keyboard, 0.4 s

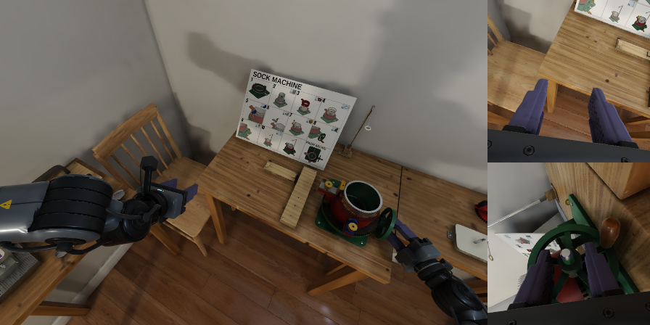R 472 655 238, -22 23 95, -15 95 -27, 38. L -160 478 279, 21 67 71, 96 0 -28, 50. Base. Camera 716, 0 80 60, 100 0 0

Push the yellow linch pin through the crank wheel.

R> d24 r4 s16 q2 l2
